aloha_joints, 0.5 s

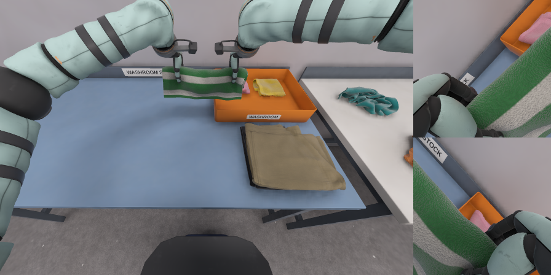R joints 125 48 -103 81 106 -69 83, 657 -93 1021, 0 0 -100, 100 0 0, 24, tips 13 19 105, 17 54 106, 3 55 106. L joints 102 46 -63 81 94 -98 87, 657 95 1022, 0 0 -100, -100 0 0, 18, tips 13 -19 105, 18 -51 106, 4 -50 106. Torso joints 172. Base. Head 0 40. Camera 192 0 1279, 60 0 -80, 0 -100 0
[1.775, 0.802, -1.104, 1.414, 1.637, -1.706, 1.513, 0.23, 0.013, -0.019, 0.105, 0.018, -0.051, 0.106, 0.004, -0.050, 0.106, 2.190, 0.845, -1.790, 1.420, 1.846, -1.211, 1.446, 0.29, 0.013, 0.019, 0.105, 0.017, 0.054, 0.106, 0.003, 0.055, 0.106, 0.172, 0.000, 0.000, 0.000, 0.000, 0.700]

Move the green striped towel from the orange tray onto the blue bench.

[1.774, 0.803, -1.103, 1.414, 1.637, -1.706, 1.512, 0.04, 0.013, -0.024, 0.105, 0.018, -0.048, 0.105, 0.004, -0.047, 0.104, 2.190, 0.845, -1.791, 1.420, 1.845, -1.211, 1.447, 0.10, 0.013, 0.024, 0.105, 0.017, 0.051, 0.105, 0.003, 0.053, 0.105, 0.173, -0.025, 0.158, -0.002, -0.001, 0.700]
